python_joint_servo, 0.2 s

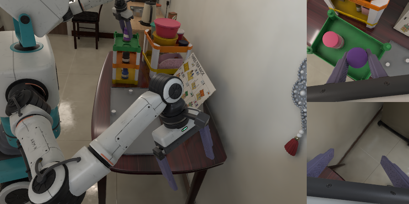R joints 121 85 -91 102 -102 105 -89, 427 -546 1110, 33 -26 -91, -94 -22 -27, 128. L joints 106 51 -85 59 -99 92 27, 616 478 1090, 32 12 -94, 35 -94 0, 45. Torso joints 346. Base. Camera 94 -864 1626, 41 71 -58, 90 -42 12
right.servo_j([2.118, 1.481, -1.582, 1.784, -1.776, 1.825, -1.552])
right.gripper.move(0.128)
left.servo_j([1.854, 0.888, -1.491, 1.027, -1.733, 1.612, 0.470])
left.gripper.move(0.045)
torso.move(0.346)
base.move(0.000, 0.000, 0.000)

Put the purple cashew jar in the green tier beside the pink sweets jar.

left.servo_j([1.850, 0.891, -1.491, 1.031, -1.734, 1.609, 0.474])
left.gripper.move(0.034)
